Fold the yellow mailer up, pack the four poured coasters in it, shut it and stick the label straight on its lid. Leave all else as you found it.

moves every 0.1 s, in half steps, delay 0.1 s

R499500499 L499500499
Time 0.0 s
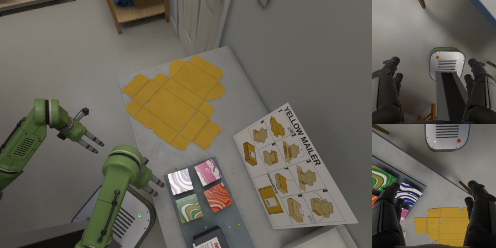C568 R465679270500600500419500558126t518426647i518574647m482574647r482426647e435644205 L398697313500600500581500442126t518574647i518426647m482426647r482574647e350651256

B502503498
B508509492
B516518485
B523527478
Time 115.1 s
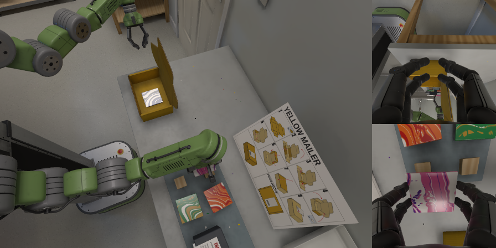C568 R514692290501600500402501480084t518447647i518547647m482548646r482448647e443652269 L447693437519582446594500533016t518516646i518484646m482484647r482516647e396636404

R398490582501548501500
R399492584501548501500
R399492584501548501500
R399492584501548504500
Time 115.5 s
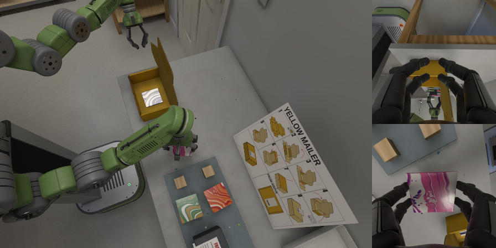C568 R493691308502600499401502515084t518447647i518547647m482548646r482448647e427650272 L447693437519582446594500533016t518516646i518484646m482484647r482516647e396636404

R402492586501548504500
R409492593501550501500
R429496604501552501500
R448500617503554503500
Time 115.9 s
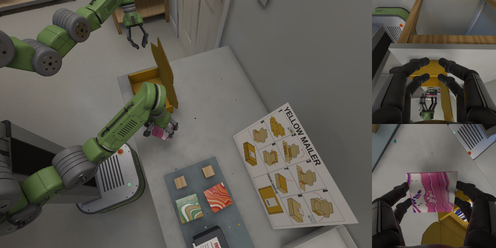C568 R475689328501600499413502549084t518447647i518547647m482548646r482448647e420645276 L446693437519582446594500533016t518516646i518484646m482484647r482516647e396636404

R459500625503556503500
R464500624501556501500
R462498625503556500500
R461500624504554499500
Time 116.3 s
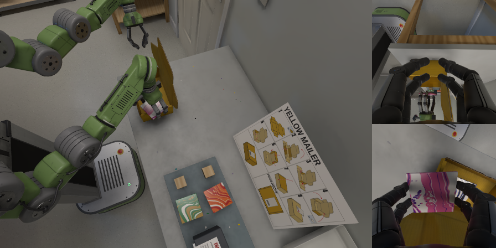C568 R467690354500600498440501580084t518447647i518547647m482548646r482448647e424639292 L447693437519582446594500533016t518516646i518484646m482484647r482516647e396636404

R464514615504550499500
R470538599503544500500
R481576560503528500500
R493602521
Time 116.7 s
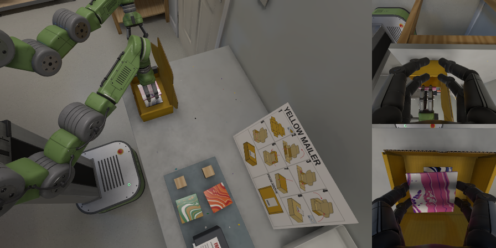C568 R461699374499600498466501594084t518447647i518547647m482548646r482448647e426636307 L446693437519582446594500533016t518516646i518484646m482484647r482516647e396636404

R497588500
R500554497
R500536497503500497500
R499530499
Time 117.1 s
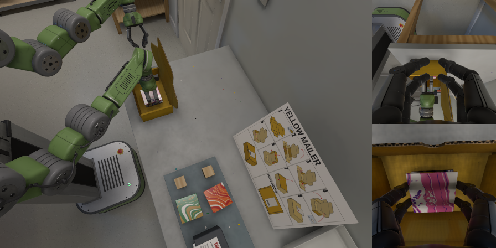C568 R461714375500600499467501594084t518447647i518547647m482548646r482448647e426642307 L447693437519582446594500533016t518516646i518484646m482484647r482516647e396636404

R499518499
hold
hold
R499498496
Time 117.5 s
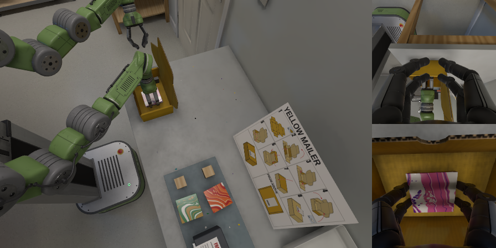C568 R461716375500600499467501594084t518447647i518547647m482548646r482448647e425644307 L447693437519582446594500533016t518516646i518484646m482484647r482516647e396636404

Rt500510501i500481499m500480499r500523500
Rt500504500i500494500m500493500r500508500
Rt500499500i500501500m500501500r500499500
Rt500499500i500501500m500501500r500499500
Rt500498500i500501500m500501500r500499500
Rt500498500i500502500m500502500r500498500
Rt500495500i500507500m500507500r500495500
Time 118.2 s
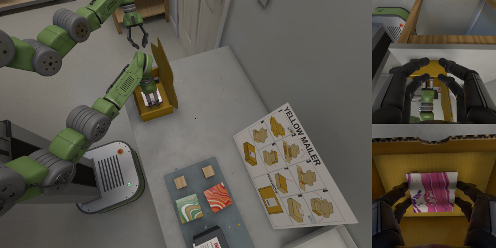C568 R461716375500600500467500594089t518444647i518550647m482550646r482445647e425644307 L447693437519582446594500533016t518516646i518484646m482484647r482516647e396636404

Rt500492500i500513500m500513500r500489500
Rt500493499i500512500m500512500
Rr500496500
hold
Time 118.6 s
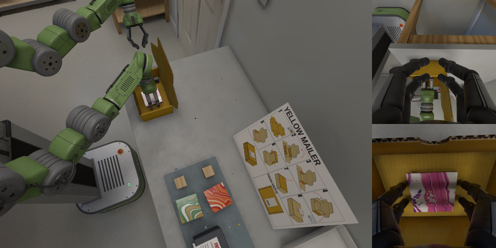C568 R461716375500600500467501594110t518436647i518562647m482563647r482435647e425644307 L447693437519582446594500533016t518516646i518484646m482484647r482516647e396636404

hold
hold
hold
R499494499
R499474499
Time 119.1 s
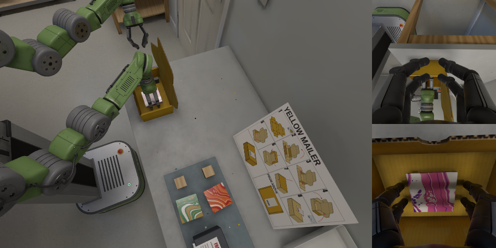C568 R461716375500600499467501594112t518436646i518564647m482564647r482436647e425644307 L447693437519582446594500533016t518516646i518484646m482484647r482516647e396636404

R497454497
R499444496
R499438496
R501412493e503470500
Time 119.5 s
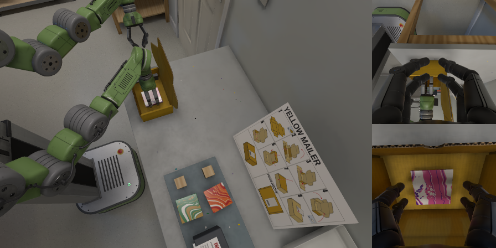C568 R461707375501600500467500594112t518436646i518564647m482564647r482436647e425639306 L447693437519582446594500533016t518516646i518484646m482484647r482516647e396636404

R504392482500496500500e501466493
R515416442500482500500
R525456399499468501500
R532488375499460501500
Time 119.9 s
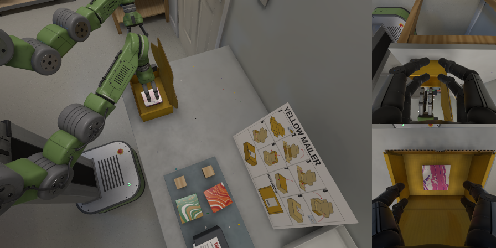C568 R463689367501600501459500591112t518436646i518564647m482564647r482436647e424637297 L447693437519582446594500533016t518516646i518484646m482484647r482516647e396636404

R536498371499458501500
R535506369496458501500
R535506372496458501500
R535506372497458500500
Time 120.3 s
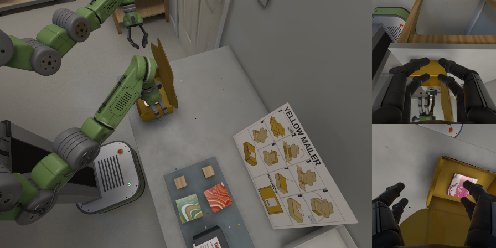C568 R471688340500600501434500575112t518436646i518564647m482564647r482436647e421642280 L447693437519582446594500533016t518516646i518484646m482484647r482516647e396636404

R536506371497458500500
R540508369497458500500
R545508371497456500500
R545508373497458500500
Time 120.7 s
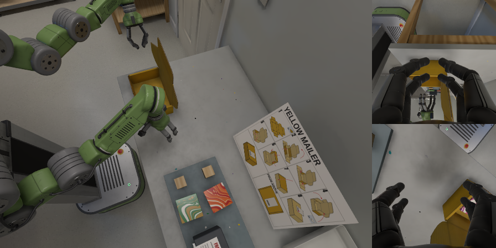C568 R479690314500600501414500551112t518436646i518564647m482564647r482436647e418646269 L446693437519582446594500533016t518516646i518484646m482484647r482516647e396636404

R546508375497458500500
R546508375497458500500
R546508375497458500500
R545508373499458499500
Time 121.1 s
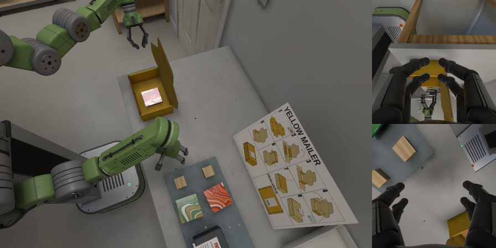C568 R490691288500600501403500522112t518436646i518564647m482564647r482436647e420650262 L446693437519582446594500533016t518516646i518484646m482484647r482516647e396636404

R545508373499458499500
R546508372499458499500e532508473
R548508373499458499500e539500471
R546508375499458499500
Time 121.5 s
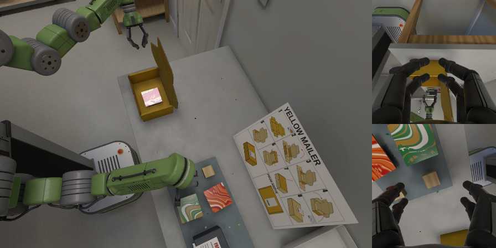C568 R499693262500600501400500492112t518436646i518564647m482564647r482436647e427652256 L446693437519582446594500533016t518516646i518484646m482484647r482516647e396636404

R542508382499460499500
R526504422497474497500
hold
hold
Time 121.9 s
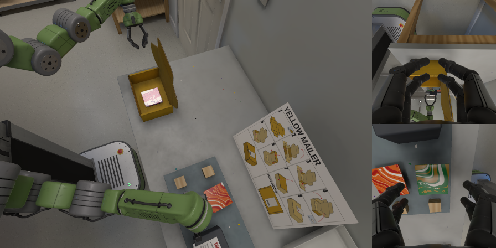C568 R507694243500600501405500469112t518436646i518564647m482564647r482436647e433653251 L447693437519582446594500533016t518516646i518484646m482484647r482516647e396636404

R497498500
R499504499
R500538500
R500572500
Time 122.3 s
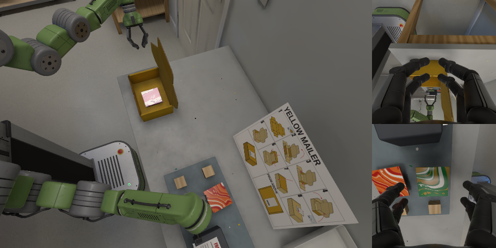C568 R507695243501600500405501469112t518436646i518564647m482564647r482436647e433655252 L446693437519582446594500533016t518516646i518484646m482484647r482516647e396636404

R500578500
R500558500
R499530499
hold
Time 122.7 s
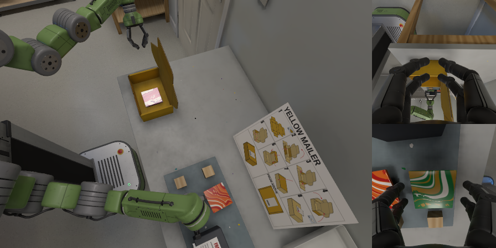C568 R507709243500600500405500469112t518436646i518564647m482564647r482436647e432661252 L447693437519582446594500533016t518516646i518484646m482484647r482516647e396636404

hold
hold
R499500499t500505500i500498500m500497500r500503500
Rt500510500i500492500m500491500r500508500
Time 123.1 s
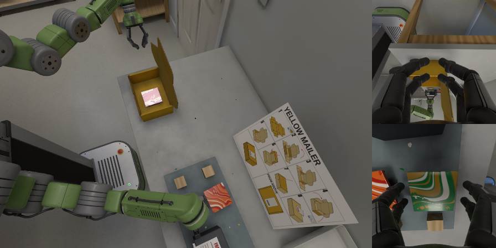C568 R507710243501600500405500469110t518437646i518563647m482563647r482436647e431661252 L446693437519582446594500533016t518516646i518484646m482484647r482516647e396636404

Rt500513500i500488500m500488500r500512500
Ri500488500m500488500r500512500
Ri500488500m500488500r500512500
Rt500491500i500501500m500488500r500512500
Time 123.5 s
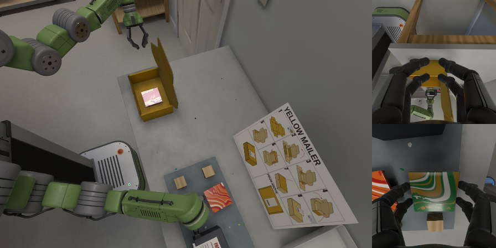C568 R507710243501600500405500469087t518448646i518551647m482551646r482448647e431661252 L447693437519582446594500533016t518516646i518484646m482484647r482516647e396636404

Rt500499501i500491500m500491500r500509500
Rt500508502i500481500m500481500r500520500
Rt500518501i500471498m500472498r500529498
hold
Rr500530498
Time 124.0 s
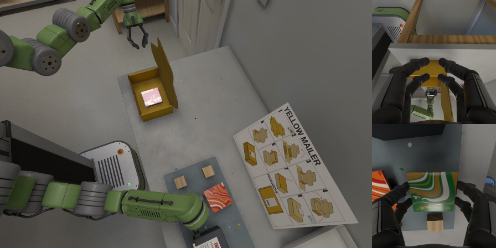C568 R507710243501600500405500470084t518448648i518548647m482548647r482448647e431661252 L447693437519582446594500533016t518516646i518484646m482484647r482516647e396636404

Ri500475498
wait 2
R499494499
R499468499
R499438499
R499422499
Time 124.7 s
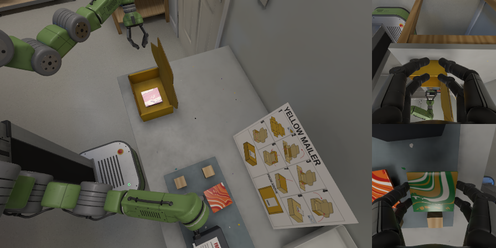C568 R507703243501600500405501469084t518448648i518548647m482548647r482448647e432658252 L447693437519582446594500533016t518516646i518484646m482484647r482516647e396636404

R499426499
R499454499
hold
R499498499
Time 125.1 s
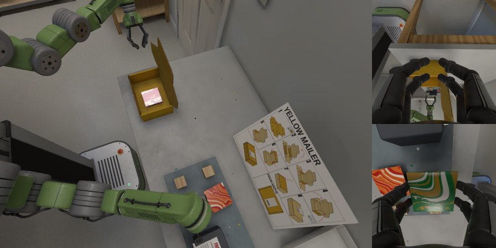C568 R507693243501600500405501470084t518448648i518548647m482548647r482448647e433653252 L446693437519582446594500533016t518516646i518484646m482484647r482516647e396636404

hold
R496498507501504501500
R478496548500518500500
R459494594500532500500
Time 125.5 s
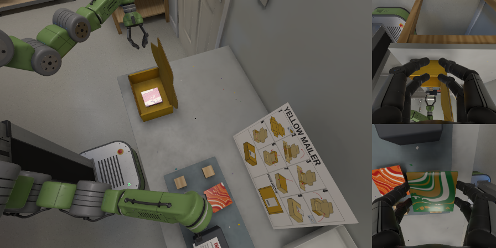C568 R506693247500600500403500475084t518448648i518548647m482548647r482448647e431652253 L447693437519582446594500533016t518516646i518484646m482484647r482516647e396636404

R449492618500540500500
R450490624500542500500
R451492622501542501500
R451494620501542501500e476498527 Le501498501
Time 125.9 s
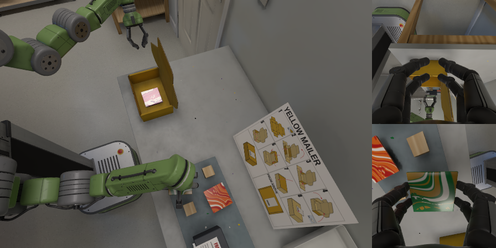C568 R495692273501600499400501504084t518448648i518548647m482548647r482448647e422649260 L446693437519582446594500533016t518516646i518484646m482484647r482516647e396636404

R451494620503542500500e485502527
R450494621504542501500e491498527
R451492622503542503500e496494530
R451494622501542501500e501492534
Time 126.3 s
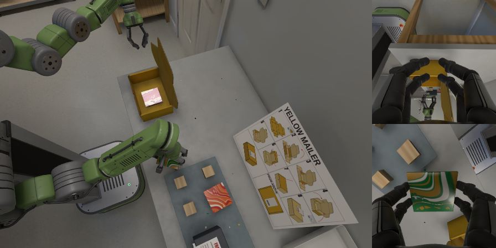C568 R485690299501600499406501534084t518448648i518548647m482548647r482448647e419649266 L447693437519582446594500533016t518516646i518484646m482484647r482516647e396635404

R451492622501542501500e505492538
R452494621503542500500e509492545
R455496621503542500500e514488552
R458498624503544500500
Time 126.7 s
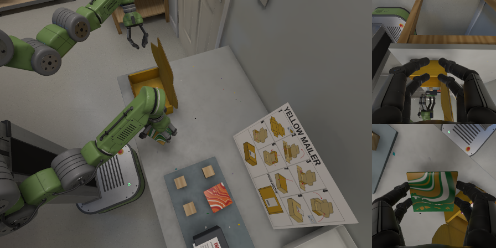C568 R475690325501600499421501561084t518448648i518548647m482548647r482448647e420647275 L446693437519582446594500533016t518516646i518484646m482484647r482516647e396635404

R461498626503544500500
R461500626503542500500
R462498625503542500500
R462500625503542500500
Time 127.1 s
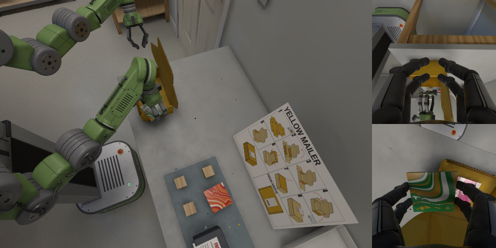C568 R467690352500600498444502583084t518447648i518548647m482548647r482448647e423641290 L447693437519582446594500533016t518516646i518484646m482484647r482516647e396635404

R464508624504540499500
R466526612504536499500
R478566571504524499500
R491598527504512499500
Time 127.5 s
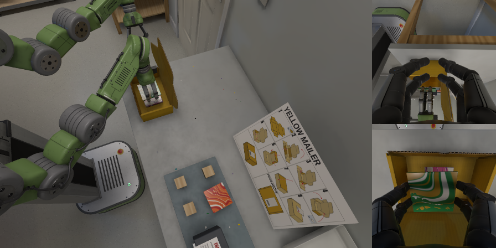C568 R461697374500600498466502594084t518447648i518548647m482548647r482448647e425638306 L446693437519582446594500533016t518516646i518484646m482484647r482516647e396635404

R497588503
R500554497
R500534497
R499532496
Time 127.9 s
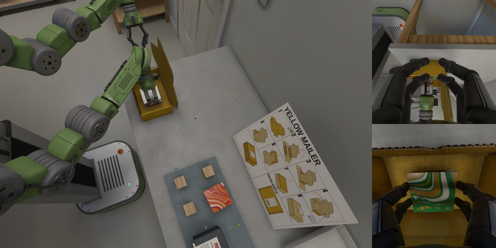C568 R461711375500600499467501595084t518447648i518548647m482548647r482448647e425644306 L447693437519582446594500533016t518516646i518484646m482484647r482516647e396635404

R500520497
hold
R500498497
hold
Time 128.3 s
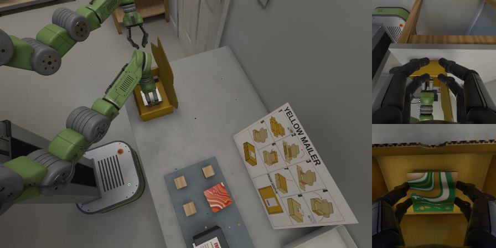C568 R461714375500600500467500595084t518447648i518548647m482548647r482448647e425645306 L447693437519582446594500533016t518516646i518484646m482484647r482516647e396635404

Rt500510501i500481499m500481499r500523500
Rt500503500i500494500m500493500r500508500
Rt500499500i500501500m500501500r500499500
Rt500499500i500501500m500501500r500499500
Rt500499500i500502500m500502500r500499500
Rt500498500i500502500m500502500r500498500
Rt500495500i500507500m500507500r500495500
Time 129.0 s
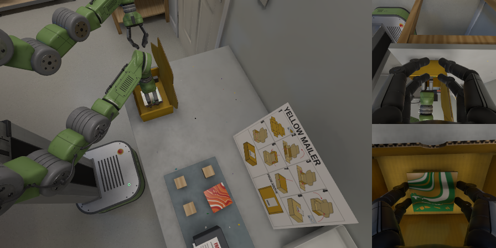C568 R461714375500600500467500595090t518445647i518551647m482550647r482445646e425645306 L447693437519582446594500533016t518516646i518484646m482484647r482516647e396635404

Rt500491499i500512500m500512500r500490500
Ri500511500m500512500
Rr500496500
hold
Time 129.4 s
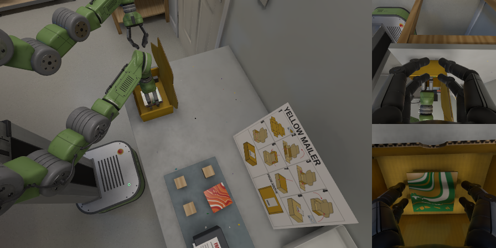C568 R461714375500600500467500595110t518436647i518562647m482563647r482436647e425645306 L447693437519582446594500533016t518516646i518484646m482484647r482516647e396635404

Ri500502500
hold
hold
R499496499
R499478499
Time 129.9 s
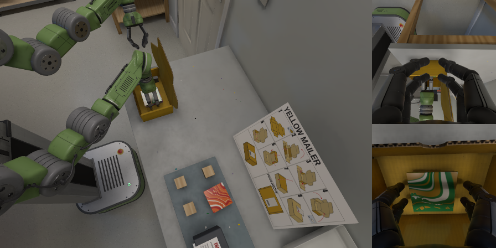C568 R461714375500600500467500595113t518436646i518564647m482564647r482436647e425645306 L447693437519582446594500533016t518516646i518484646m482484647r482516647e396635404

R499460496
R499452496
R499444496
R500416492499498501500
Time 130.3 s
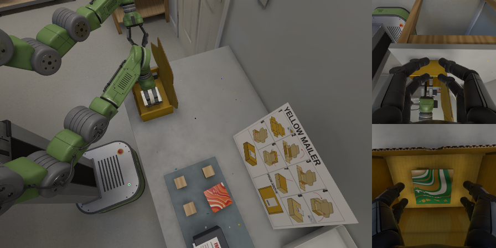C568 R461704375501600500467500595113t518436646i518564647m482564647r482436647e425641306 L447693437519582446594500533016t518516646i518484646m482484647r482516647e396635404

R504392479499492501500
R517416436500478500500
R529460392499464501500
R533492368499456501500e495532419
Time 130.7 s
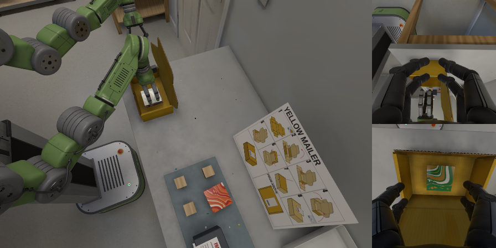C568 R464688363501600501454500589113t518436646i518565647m482564647r482436647e424637297 L446693437519582446594500533016t518516646i518484646m482484647r482516647e396635404

R538500364497452500500e492538420 Le501500501
R538504364497452500500
R538504366496452501500
R543506369496452501500
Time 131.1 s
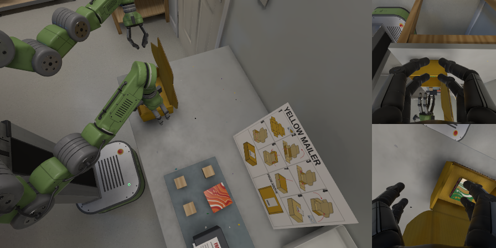C568 R472689335501600501426500568113t518436646i518565647m482564647r482436647e421644279 L447693437519582446594500533016t518516646i518484646m482484647r482516647e396635404

R552506372497454500500
R569508380497456500500
R583508386497454500500
R589508391497456500500
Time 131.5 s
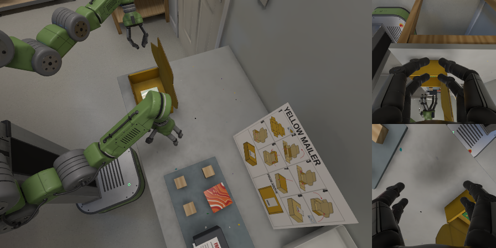C568 R486690310500600501408500539113t518436646i518565647m482564647r482436647e423648271 L446693437519582446594500533016t518516646i518484646m482484647r482516647e396635404

R590508393499456499500
R590508393499456499500
R589506394499456499500
R589506391499456499500
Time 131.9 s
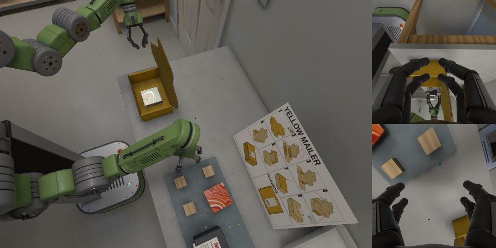C568 R506692288499600501400499509113t518436646i518565647m482564647r482436647e435650267 L447693437519582446594500533016t518516646i518484646m482484647r482516647e396635404

R589506391499456496500
R590506393499456496500
R590506393500456497500
R590506393500456497500
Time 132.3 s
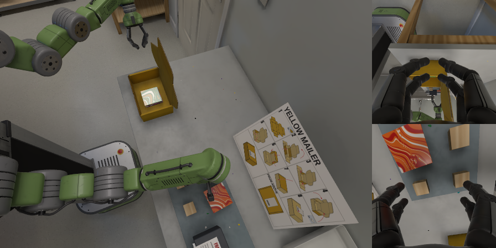C568 R525693266499600501403499477113t518436646i518565647m482564647r482436647e451650260 L447693437519582446594500533016t518516646i518484646m482484647r482516647e396635404

R583504400499460496500
R553502434499474496500
R517498474
R499498496
